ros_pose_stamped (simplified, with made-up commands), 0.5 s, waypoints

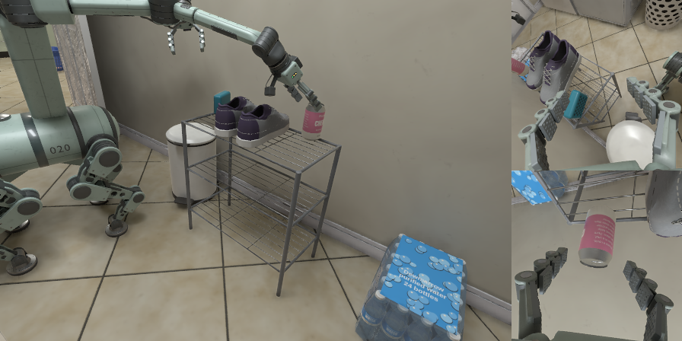R 708 -683 669, 69 -15 -71, 22 98 0, 92. L 532 -224 770, -28 -63 -73, -83 54 -14, 94. Camera 4 -1240 916, 58 64 -50, 77 -64 6
right_pose: {position: {x: 0.7082, y: -0.6830, z: 0.6686}, orientation: {x: 0.103, y: 0.919, z: -0.040, w: 0.379}}
right_gripper: {position: 0.0920}
left_pose: {position: {x: 0.5320, y: -0.2242, z: 0.7701}, orientation: {x: 0.420, y: -0.829, z: 0.232, w: 0.288}}
left_gripper: {position: 0.0940}

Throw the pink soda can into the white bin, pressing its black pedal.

right_pose: {position: {x: 0.7464, y: -0.6923, z: 0.6278}, orientation: {x: 0.103, y: 0.919, z: -0.043, w: 0.377}}
right_gripper: {position: 0.0600}
left_pose: {position: {x: 0.5320, y: -0.2245, z: 0.7700}, orientation: {x: 0.419, y: -0.829, z: 0.232, w: 0.288}}
